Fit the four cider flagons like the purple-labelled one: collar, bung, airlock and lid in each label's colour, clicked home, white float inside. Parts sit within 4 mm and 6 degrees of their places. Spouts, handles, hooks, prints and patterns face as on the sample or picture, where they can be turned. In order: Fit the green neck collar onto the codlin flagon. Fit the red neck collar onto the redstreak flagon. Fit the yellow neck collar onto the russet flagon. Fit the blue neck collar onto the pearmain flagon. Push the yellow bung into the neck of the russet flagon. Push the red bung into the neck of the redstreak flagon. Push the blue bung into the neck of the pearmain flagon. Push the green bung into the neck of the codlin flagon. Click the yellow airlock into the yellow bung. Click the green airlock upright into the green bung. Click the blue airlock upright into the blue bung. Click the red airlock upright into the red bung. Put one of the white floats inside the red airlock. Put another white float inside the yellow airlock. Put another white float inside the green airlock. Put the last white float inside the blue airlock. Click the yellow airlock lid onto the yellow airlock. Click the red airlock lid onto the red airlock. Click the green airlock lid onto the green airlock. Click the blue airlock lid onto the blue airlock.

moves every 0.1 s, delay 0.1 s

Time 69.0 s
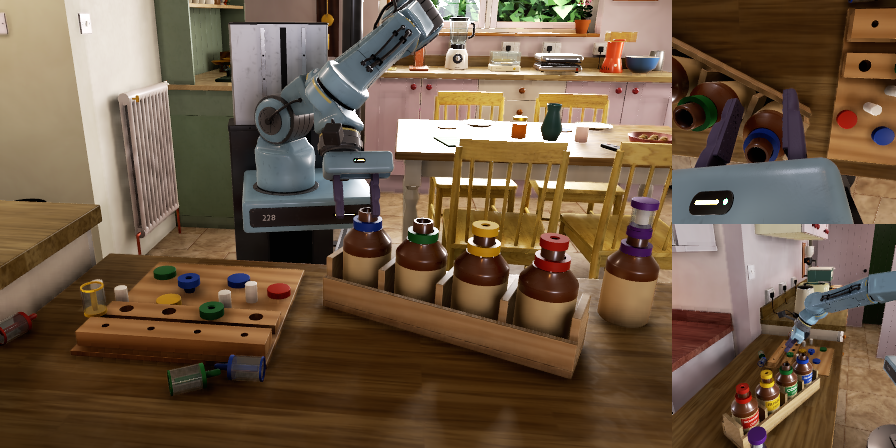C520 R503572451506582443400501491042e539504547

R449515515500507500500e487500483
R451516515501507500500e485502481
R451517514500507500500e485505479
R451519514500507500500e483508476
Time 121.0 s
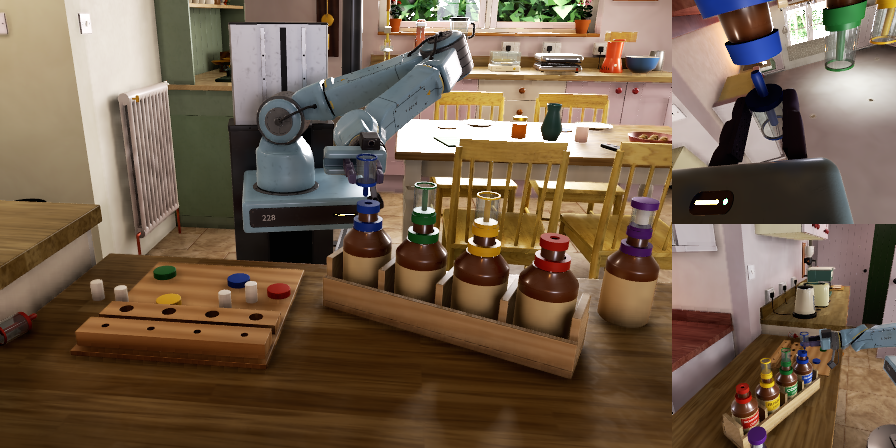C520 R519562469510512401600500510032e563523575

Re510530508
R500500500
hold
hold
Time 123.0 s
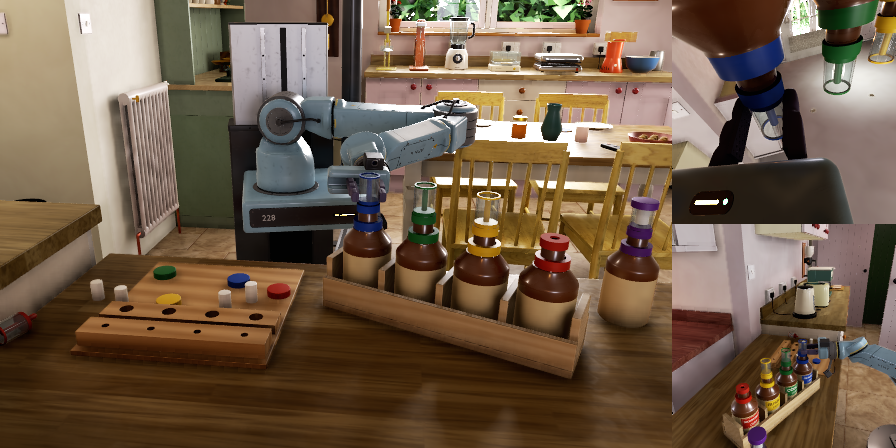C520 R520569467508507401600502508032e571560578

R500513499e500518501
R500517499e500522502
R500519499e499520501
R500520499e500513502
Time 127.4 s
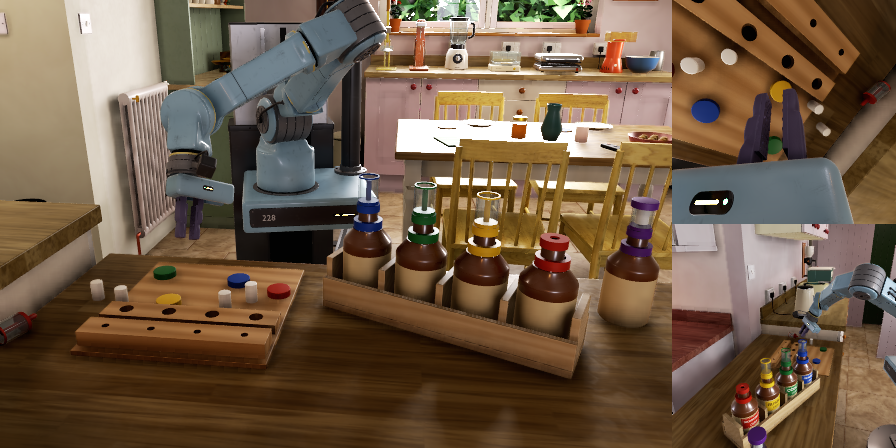C520 R441583457497587451424465444013e509507519

R450511487507532501500e486543472
R450511486506532503500
R448511486503533505500
R448511486501532506500
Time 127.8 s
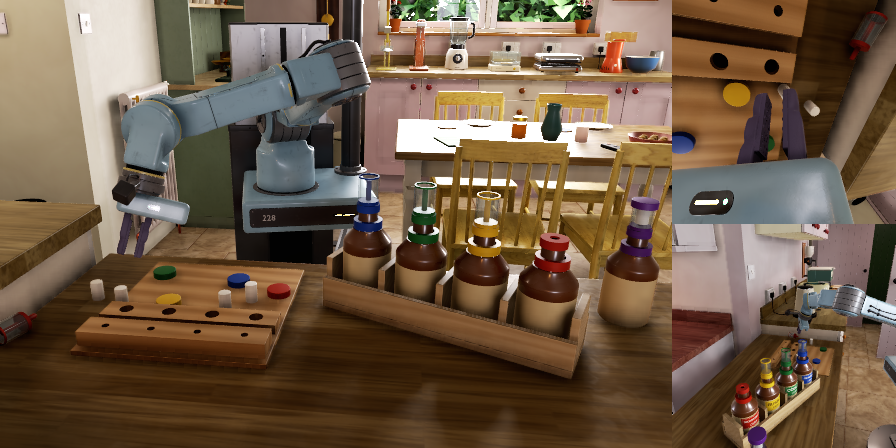C520 R419588451475591467407468483013e502525507

R448511486500530508500
R448511486499528510500
R457513488497523509500
R467514490497517507500e473538492
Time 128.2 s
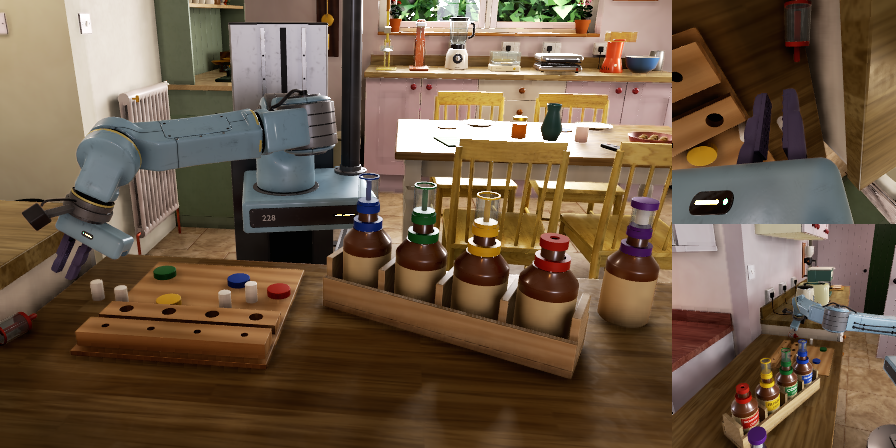C520 R398593445455588483411459519013e489546498

R480512494498510505500
R492510497499504502500
R499504499
hold
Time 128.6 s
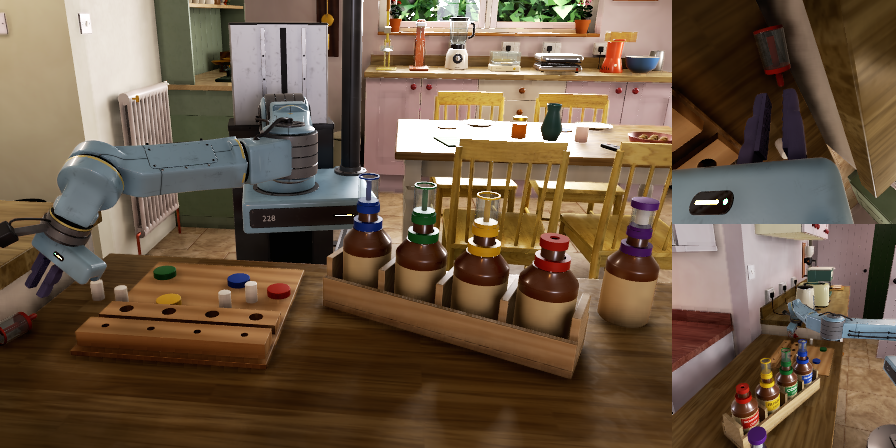C520 R389598443447584489419453535013e481558496

R500500500
hold
R500500500
R499501501498500499500
R498503501495499497500
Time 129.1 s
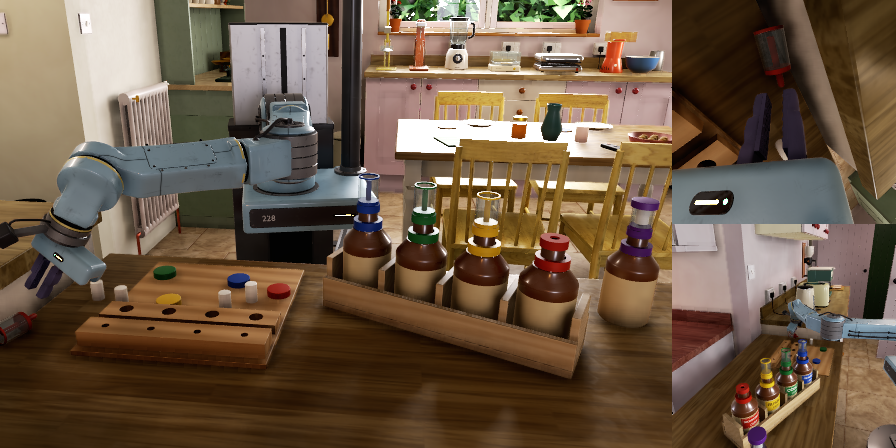C520 R388599443447584489419454535013e481558496

R496505502492498494500
R495507504489497492500
R494509504490497492500
R495510503492498494500
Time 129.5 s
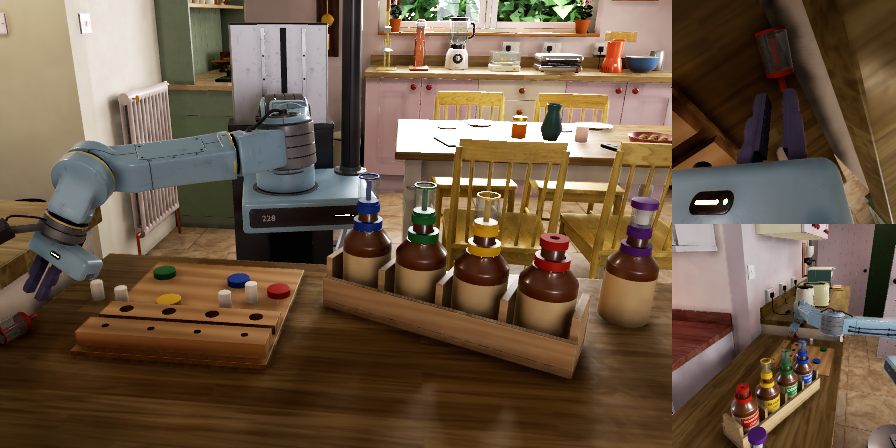C520 R386601444456586476414466538013e480554496

R496512502496499496500
R496513502
R496513501
R497513501
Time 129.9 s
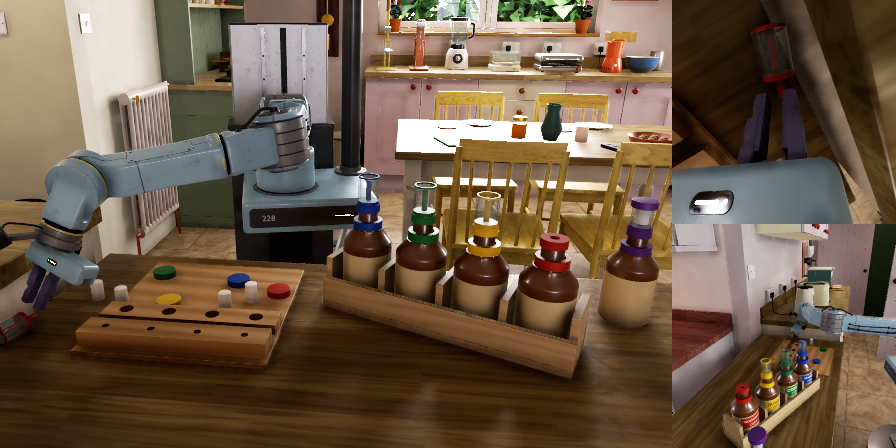C520 R385606445460587471412472539013e477553496

R497512502
R497511502
R498508501499500500500
R499505500499500500487
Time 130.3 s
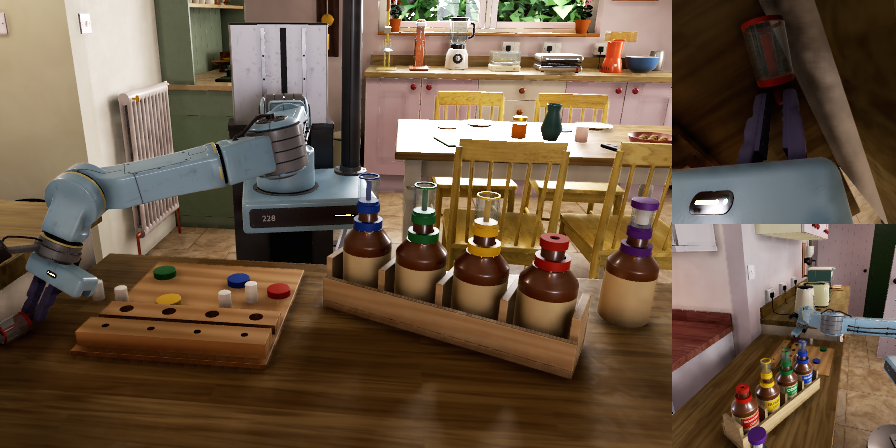C520 R383611445460587471412472539013e476556496

R500503500
hold
R501501499
hold
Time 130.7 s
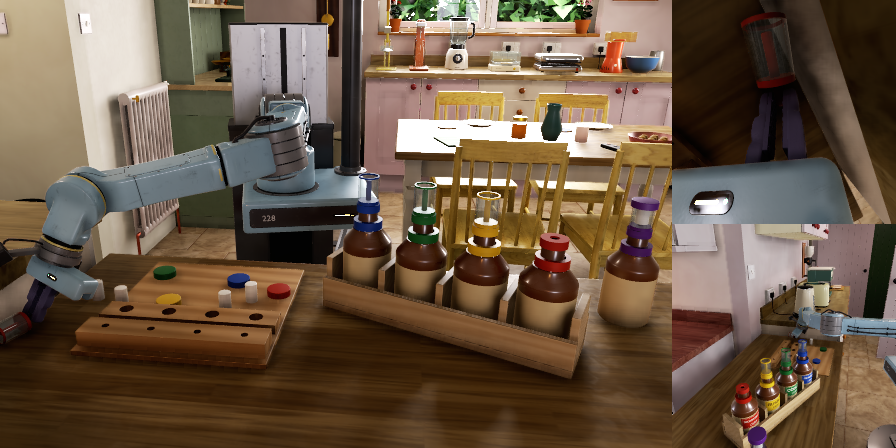C520 R383612445460587470412473539007e476556496

R501501500
hold
hold
hold
R502498499e502503500
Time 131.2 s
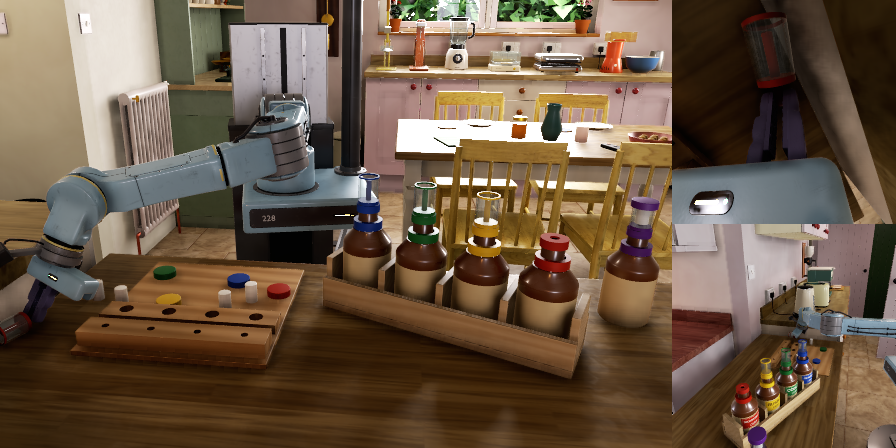C520 R383612445460586470412473539007e476556496

R504495499
R507487498
R511481497
R517480495501500500500
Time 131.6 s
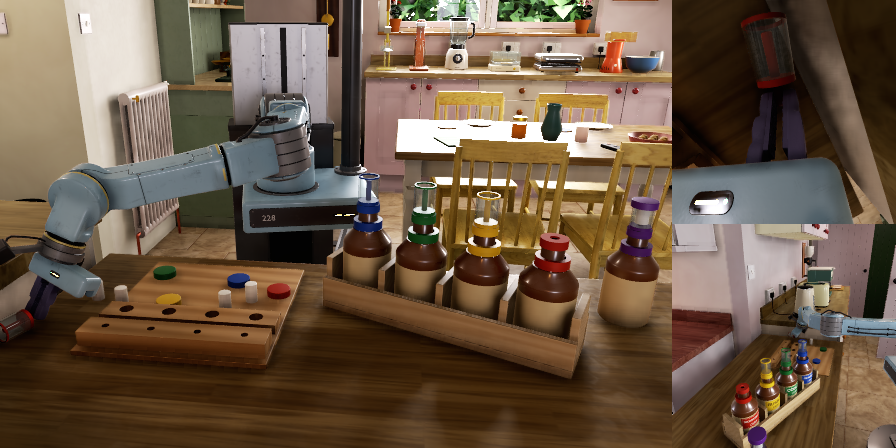C520 R385610445460587470412473539007e478556496

R520484495
R519495495
R516506496
R509514498
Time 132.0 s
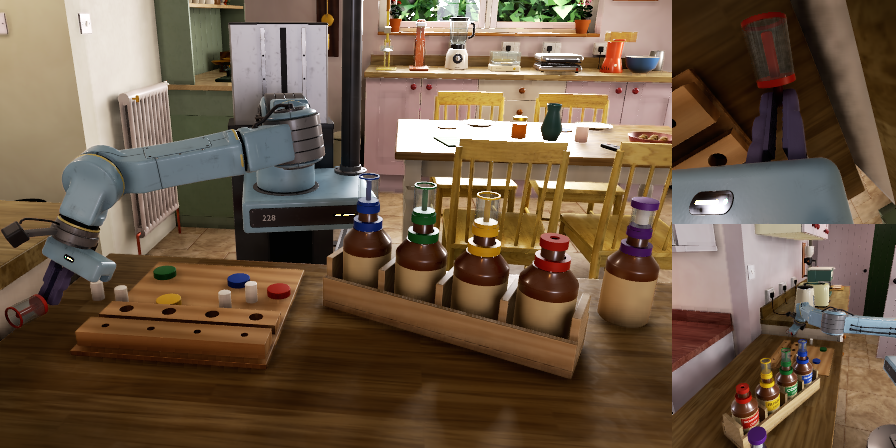C520 R392603443460587471412472538007e484552497

R503517500
R499516500
R500512499e500511498
R500507500
